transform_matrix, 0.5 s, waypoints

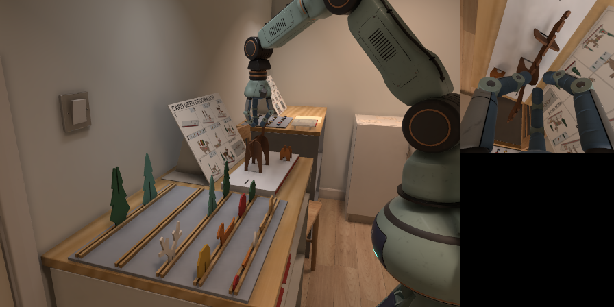R 459 -300 194, 0 -3 -100, 100 -8 0, 19, tips 0 -18 146, 15 9 146, -15 9 146. Base. Camera 205 824 422, 29 -91 -29, -95 -30 0
matrix: 0.082 0.997 -0.003 0.459 0.996 -0.082 -0.029 -0.300 -0.029 0.000 -1.000 0.194; gripper: 0.019; thumb: 0.000 -0.018 0.146; index: 0.015 0.009 0.146; middle: -0.015 0.009 0.146
base: 0.000 0.000 0.000

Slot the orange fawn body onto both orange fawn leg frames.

matrix: 0.082 0.997 -0.005 0.456 0.996 -0.082 -0.028 -0.259 -0.028 -0.002 -1.000 0.225; gripper: 0.021; index: 0.016 0.009 0.147
